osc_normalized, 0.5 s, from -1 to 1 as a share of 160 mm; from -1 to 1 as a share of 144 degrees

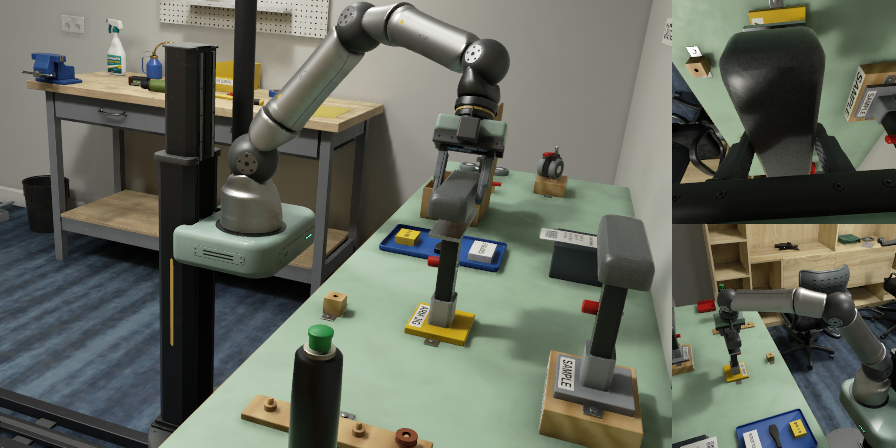R 555 -310 237, 0 -47 -88, 100 0 0, 58. Base. Camera 705 -1361 520, -30 90 -32, 94 34 7

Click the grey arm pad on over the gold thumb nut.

[0.005, 0.000, -0.097, -0.001, -0.003, -0.001, 0.22, 0.000, 0.000, 0.000]
